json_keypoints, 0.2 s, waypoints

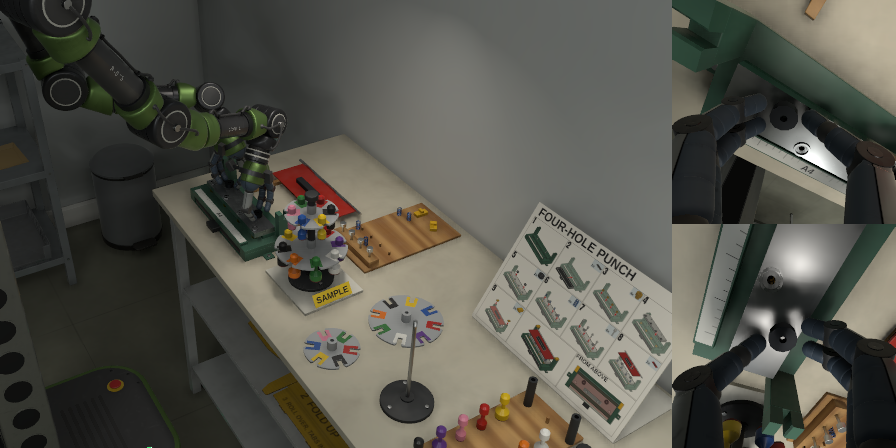R 532 -80 877, 6 4 -100, 85 53 7, 32, tips 0 -25 145, 12 24 147, -12 24 147. L 532 82 876, -4 7 -100, 45 -89 -8, 31, tips 0 25 145, 12 -24 147, -12 -24 147. Base. Camera -206 -1577 2038, 44 68 -58, 85 -53 2
{"right": {"points": [525.1, -84.8, 996.3, 510.4, -93.3, 874.8, 554.0, -65.9, 878.6], "thumb": [0.0, -24.9, 145.2], "index": [11.5, 23.7, 146.7], "middle": [-11.5, 23.9, 146.6]}, "left": {"points": [536.0, 73.3, 995.4, 543.1, 58.8, 873.7, 520.2, 104.6, 877.8], "thumb": [0.0, 24.8, 145.3], "index": [11.5, -23.6, 146.9], "middle": [-11.5, -23.7, 146.7]}, "base": [0.0, 0.0, 0.000]}

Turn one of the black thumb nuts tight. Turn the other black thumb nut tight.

{"right": {"points": [528.8, -86.8, 996.4, 520.2, -102.9, 875.0, 542.9, -56.2, 878.3], "thumb": [0.0, -24.6, 145.0], "index": [11.5, 23.3, 146.8], "middle": [-11.5, 24.3, 147.0]}, "left": {"points": [538.9, 76.0, 995.8, 554.7, 66.6, 874.4, 510.5, 93.6, 877.6], "thumb": [0.0, 24.9, 145.4], "index": [11.5, -23.8, 146.9], "middle": [-11.5, -24.2, 147.0]}, "base": [0.1, -0.1, 0.000]}
